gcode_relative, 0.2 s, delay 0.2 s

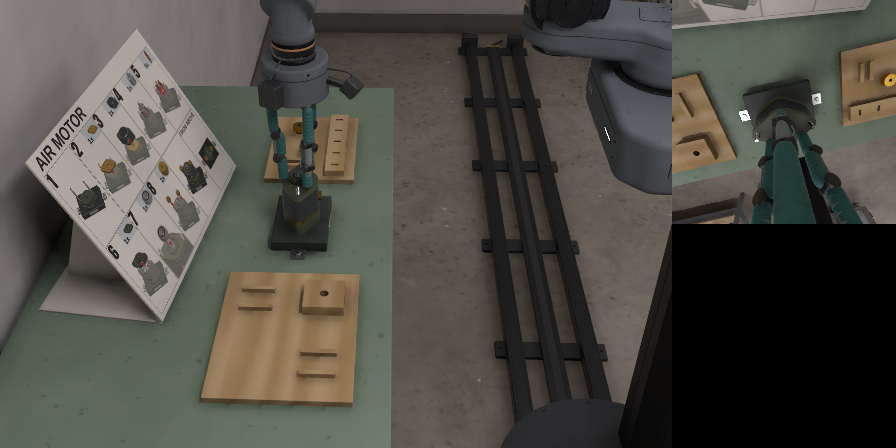R 592 -24 102, 0 0 -100, 50 -87 0, 37. Base. Camera 457 1156 874, 5 -80 -60, -100 -5 -2

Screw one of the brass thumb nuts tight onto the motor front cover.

G91 G1 X0.1 Y-3.5 Z14.9 A-0.1 B0.2 C-0.5 S37.4
